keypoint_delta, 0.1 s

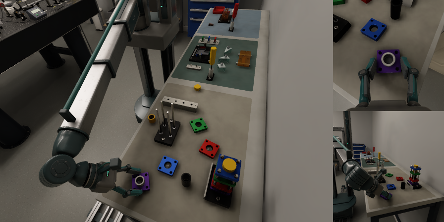R -142 551 194, 71 70 11, 15 0 -99, 55. Camera 572, -6 75 66, 100 8 0

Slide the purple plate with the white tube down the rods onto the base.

R501469507504500483496500501
